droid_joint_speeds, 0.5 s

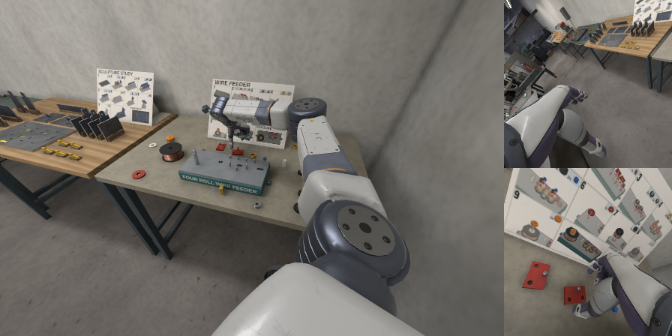R joints 96 63 -106 66 59 -82 93, 583 -631 58, 0 0 -100, 8 -100 0, 49, tips 15 1 125, 15 87 125, 6 44 75, -10 40 66, -21 39 60. L joints 154 39 -110 52 108 -100 11, 515 366 574, 0 0 -100, -100 0 0, 96, tips 15 12 123, 21 -106 124, 4 -106 125, -13 -107 122, -28 -104 102. Torso joints 635. Base. Head -55 40. Camera 100 -69 507, 45 -63 -64, -81 -58 0

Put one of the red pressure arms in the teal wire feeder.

[-0.06, -0.01, 0.00, -0.01, -0.01, 0.05, 0.04, 0.80, 0.000, 0.033, 0.001, 0.000, -0.040, 0.001, 0.000, 0.000, 0.000, 0.000, 0.000, 0.000, 0.000, 0.000, 0.000, 0.00, 0.00, 0.00, 0.00, 0.00, 0.00, 0.00, 0.00, 0.000, 0.000, 0.000, 0.000, 0.000, 0.000, 0.000, 0.000, 0.000, 0.000, 0.000, 0.000, 0.000, 0.000, 0.000, 0.000, 0.000, 0.000, 0.000, 0.00, 0.00]
